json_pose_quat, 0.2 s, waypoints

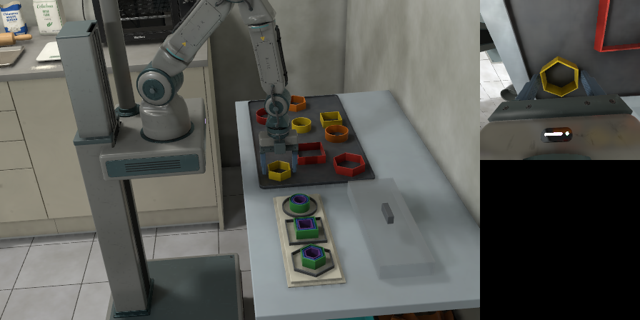R 390 -91 26, -1 0 -100, 100 0 -1, 80. Base. Camera 255 -1524 949, 1 85 -52, 100 -5 -6
{"arm": {"position": [0.390, -0.091, 0.026], "rotation": [0.000, -0.708, -0.706, 0.003], "gripper": 0.080}, "base": [0.000, 0.000, 0.000]}

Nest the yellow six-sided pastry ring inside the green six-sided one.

{"arm": {"position": [0.389, -0.091, 0.026], "gripper": 0.063}}
